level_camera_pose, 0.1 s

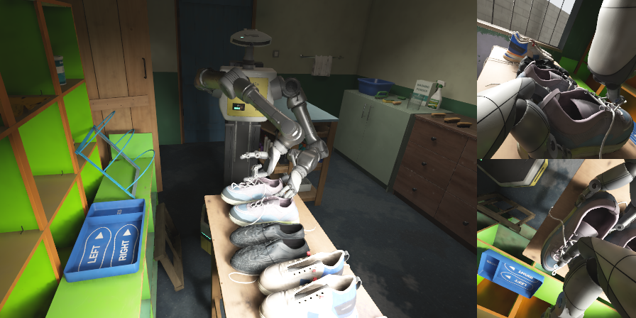R 48 495 964, -97 19 -15, 20 98 -4, 58, tips 10 0 134, 16 102 135, 7 47 80, -11 43 71. L 168 618 974, -83 55 -9, -10 1 99, 66, tips 11 -6 134, 26 -88 136, 8 -89 135, -11 -92 132. Base. Camera 869, 2 43 90, 100 -5 0
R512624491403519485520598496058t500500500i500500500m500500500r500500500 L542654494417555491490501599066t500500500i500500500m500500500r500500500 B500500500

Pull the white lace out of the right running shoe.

R509622491402516485517598496047t500501500i500496500 L542654494417555491490501599051t501449487i497529493m499518496r500506500
